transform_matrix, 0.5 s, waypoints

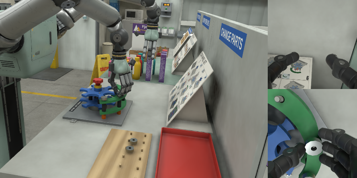R 498 -34 121, 4 -1 -100, 87 -49 4, 22, tips 0 -19 144, 23 18 146, 0 21 147, -23 17 146. L 588 327 215, 0 -1 -100, 0 100 -1, 41, tips 0 30 145, 23 -102 129, 0 -28 146, -23 -100 131. Base. Camera 704 -1021 495, -13 93 -34, 98 16 6
right matrix: 0.489 0.871 0.042 0.498 0.872 -0.489 -0.014 -0.034 0.009 0.044 -0.999 0.121; gripper: 0.022; thumb: 0.000 -0.019 0.144; index: 0.023 0.018 0.146; middle: 0.000 0.021 0.147; ring: -0.023 0.017 0.146
left matrix: -1.000 -0.002 0.000 0.588 -0.002 1.000 -0.012 0.327 0.000 -0.012 -1.000 0.215; gripper: 0.041; thumb: 0.000 0.030 0.145; index: 0.023 -0.102 0.129; middle: 0.000 -0.028 0.146; ring: -0.023 -0.100 0.131
base: 0.000 0.000 0.000

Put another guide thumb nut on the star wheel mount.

right matrix: 0.971 0.240 0.018 0.499 0.241 -0.970 -0.040 -0.032 0.008 0.043 -0.999 0.117; gripper: 0.007; thumb: 0.000 -0.012 0.142; index: 0.023 0.015 0.145; middle: 0.000 0.012 0.144; ring: -0.023 0.015 0.145
left matrix: -1.000 -0.002 0.000 0.589 -0.002 1.000 -0.012 0.327 0.000 -0.012 -1.000 0.215; index: 0.023 -0.102 0.130; ring: -0.023 -0.104 0.128
